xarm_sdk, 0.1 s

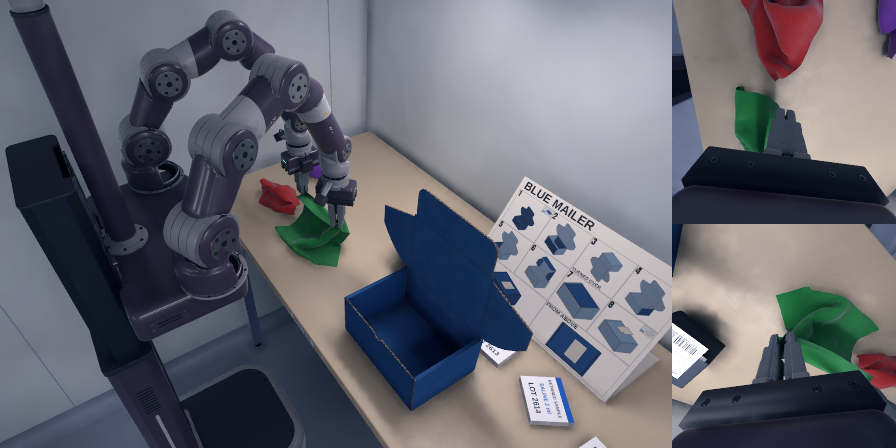R 431 -41 122, 0 -1 -100, -70 71 0, 9. L 430 148 114, -1 0 -100, 100 -1 -1, 2. Base. Camera -64 -870 951, 38 65 -66, 85 -53 -3
right.set_servo_cartesian([430.6, -41.1, 122.3, -179.8, -0.5, -135.3])
right.set_gripper_position(86)
left.set_servo_cartesian([430.0, 148.3, 114.3, -179.4, -0.2, 89.6])
left.set_gripper_position(16)
base.move(0.0, 0.0, 0.0)

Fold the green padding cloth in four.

right.set_servo_cartesian([443.7, -41.4, 112.0, -179.7, -0.3, -135.3])
right.set_gripper_position(62)
left.set_servo_cartesian([443.6, 147.9, 104.5, -179.7, -0.2, 89.6])
left.set_gripper_position(27)
base.move(0.0, 0.1, 0.0)
